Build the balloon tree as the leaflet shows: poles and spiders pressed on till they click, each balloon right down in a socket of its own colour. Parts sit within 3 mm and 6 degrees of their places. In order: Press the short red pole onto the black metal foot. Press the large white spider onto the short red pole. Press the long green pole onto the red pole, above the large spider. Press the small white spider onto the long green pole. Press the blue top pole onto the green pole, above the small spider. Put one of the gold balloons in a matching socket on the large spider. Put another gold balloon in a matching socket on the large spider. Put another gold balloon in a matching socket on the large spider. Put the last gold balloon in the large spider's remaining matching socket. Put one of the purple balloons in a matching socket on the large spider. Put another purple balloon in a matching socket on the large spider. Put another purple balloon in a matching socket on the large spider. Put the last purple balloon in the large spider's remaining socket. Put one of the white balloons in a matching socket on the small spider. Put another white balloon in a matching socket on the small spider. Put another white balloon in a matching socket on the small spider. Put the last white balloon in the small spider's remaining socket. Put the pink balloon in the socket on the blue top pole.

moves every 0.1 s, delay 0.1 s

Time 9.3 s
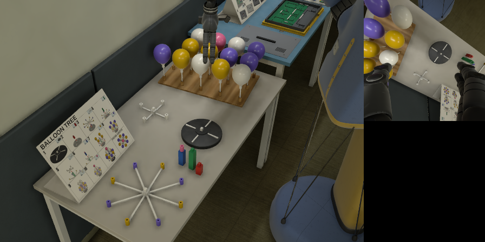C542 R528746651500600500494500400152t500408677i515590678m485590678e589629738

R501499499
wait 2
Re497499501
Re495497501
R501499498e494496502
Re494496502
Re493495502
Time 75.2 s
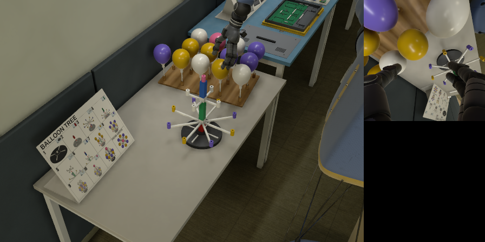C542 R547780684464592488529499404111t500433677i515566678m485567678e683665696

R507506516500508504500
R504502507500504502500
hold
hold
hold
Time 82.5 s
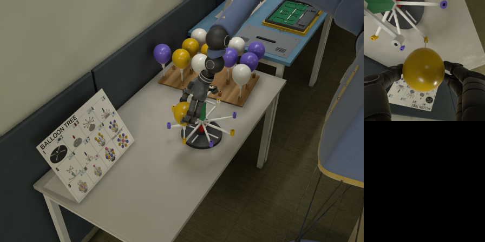C542 R501782583456589493520502402086t500442676i515551678m485550678e592665675

R501498499t500499500i500502500m500502500
R501495499t500498500i500503500m500503500
R500483499t500497500i500504500m500504500
R500469499t500492500i500509500m500510500e504479501
R501456503t500490500i500512500m500513500
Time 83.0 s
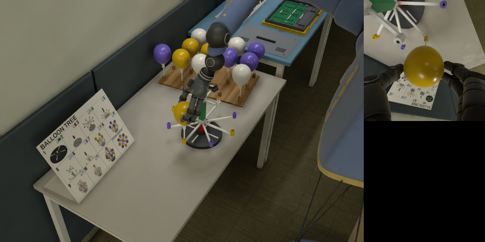C542 R501776583455589493520502402096t500438677i515557678m485556678e593660675

R501450510t500494500
R500457526
R500471541e538486518
R499489550
R498501553
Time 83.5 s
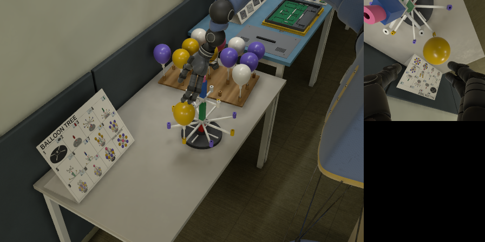C542 R500758599456589493520502402111t500432677i515566678m485566678e608650683

R499509554500500499500
R499510553e533511514
R499510552e531508512
R499510552e530510511
R500510554e529512510
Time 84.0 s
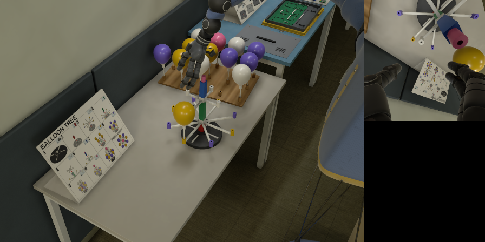C542 R499765631457590493520502402111t500432677i515566678m485566678e625656690

R500511554500501500500e525510508
R500511554e520510506
R499510553500500500500e518507505
R499509553
R499509553
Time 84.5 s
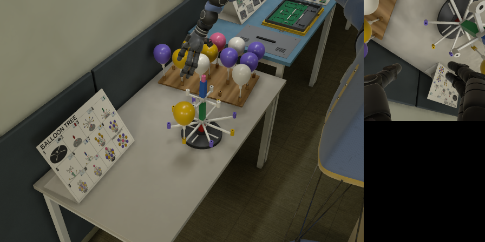C542 R499771658457590492520501402111t500432677i515566678m485566678e636659693

R499510553
R499511553500501499500e502507501
R499511553e498505500
R499509553e498506500
R500510553e495506499
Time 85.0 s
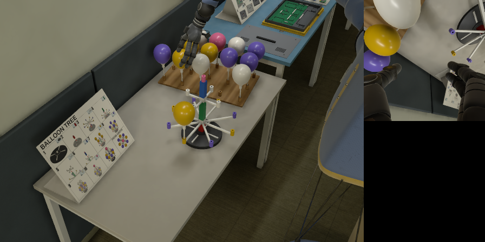C542 R498778690458591491520500402111t500432677i515566678m485566678e638663694

R499509553
R499509550
R500509544
R500505534501500500500
R501502522
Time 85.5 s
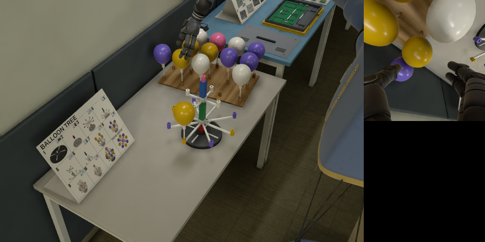C542 R497783714459591491520499402111t500432677i515566678m485566678e635665693

R501500510
hold
hold
hold
R500508498t500508500i500496500m500497500
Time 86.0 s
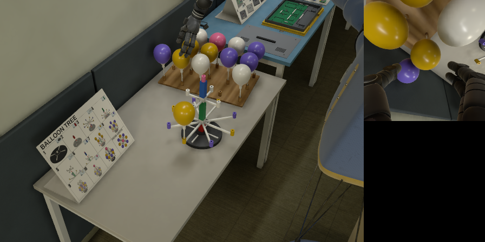C542 R498783715458591492520500402111t500432677i515566678m485566678e634666693

R500517497i500495500m500496500
R500524497i500495500m500496500e489512497
R500525498t500501500i500495500m500496500
R501522498i500495500m500496500
R501517499t500501500i500495500m500495500
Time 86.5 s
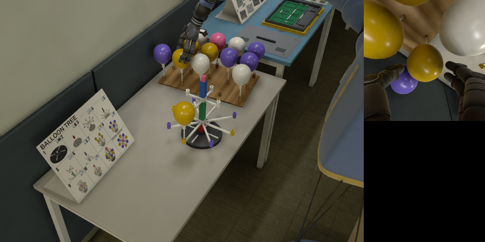C542 R497796715459591492520500402098t500439677i515558678m485560678e631671692

R501509499t500502500i500495500m500495500
R501504498t500503500i500495500m500495500
Rt500503500i500495500m500495500
Rt500503500i500495500m500495500
Rt500503500i500499500m500495500
Rt500499500m500499500
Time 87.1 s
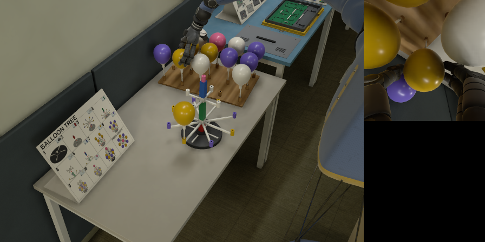C542 R497799715459591492520500402088t500442677i515553678m485553678e630673692

Rt500504500i500496500m500497500
Rt500509500i500492500m500493500
R501495499t500513499i500490499m500491499
R501491499
R501483499t500513499i500488499m500490499
R501475498
R501463498
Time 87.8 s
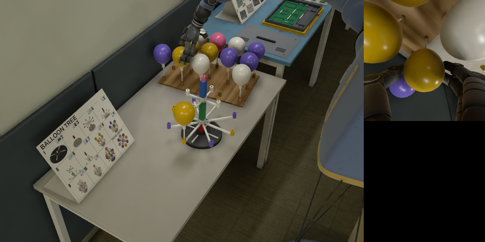C542 R497793715458591492520500402086t500444677i515552678m485552678e632670692

R500451498e504479501
R500444499e503475500
R500441498e501477499
R501441498499498499500e502479499
R502442497500495499500e501478498
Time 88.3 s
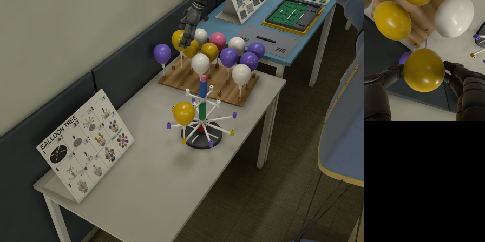C542 R497762714458590491521500402086t500444677i515552678m485552678e637657693

R507445490500490499500e503477498
R513449480500486500500e508479499
R521463468500484500500e516486501
R528480459500484500500e520493502
R531495454500484500500
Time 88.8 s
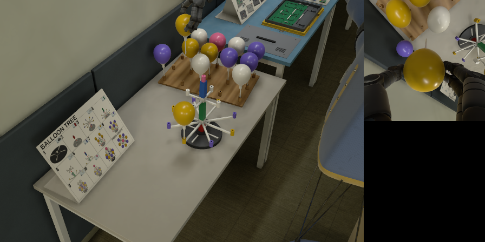C542 R505744703460590483542502409086t500444677i515552678m485552678e647648693

R532504452499483499500
R532508451499483499500
R531509451499483500500
R532509451499484500500e518505502
R532509451499484500500e515503501
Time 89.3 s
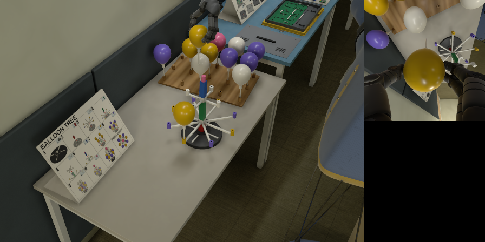C542 R522748678467590473567502425086t500444677i515552678m485552678e660650695

R531509450499483500500
R531509450499483500500
R529508450499483500500
R528508450499483499500
R526509448499484499500e499501500
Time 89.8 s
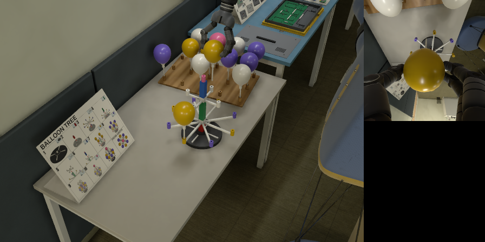C542 R539753650477590463587502451086t500444677i515552678m485552678e666653696

R525509447499484500500e496500499
R523508446499483500500e493500500
R521508445499483500500e488501500
R517509444499484500500e481500499
R515509444499484500500e477500499
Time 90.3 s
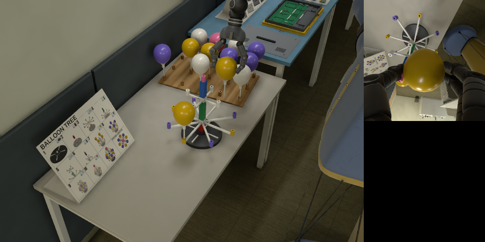C542 R550758622488590458597503478086t500444677i515552678m485552678e661652695

R513510444499484500500e470499497
R512513446499484500500e469500498
R511521453499486500500e468504497
R508527463499490500500
R505525478499494500500
